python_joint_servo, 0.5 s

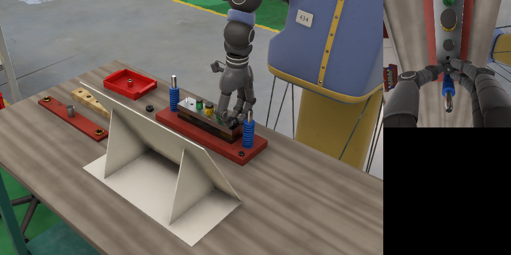R joints 120 22 -111 129 -67 16 17, 549 -14 949, 0 -1 -100, -100 3 0, 14, tips 0 -19 176, 15 17 177, -15 18 177. Torso joints 605. Camera 1372 626 1651, -58 -57 -58, -70 72 -1
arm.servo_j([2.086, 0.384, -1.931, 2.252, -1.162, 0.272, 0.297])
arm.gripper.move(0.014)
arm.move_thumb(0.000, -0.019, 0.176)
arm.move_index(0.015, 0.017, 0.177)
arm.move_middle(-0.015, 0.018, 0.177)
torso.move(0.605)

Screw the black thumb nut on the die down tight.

arm.servo_j([2.075, 0.388, -1.922, 2.250, -1.169, 0.272, 0.572])
arm.gripper.move(0.004)
arm.move_thumb(0.000, -0.017, 0.175)
arm.move_index(0.015, 0.014, 0.176)
torso.move(0.606)
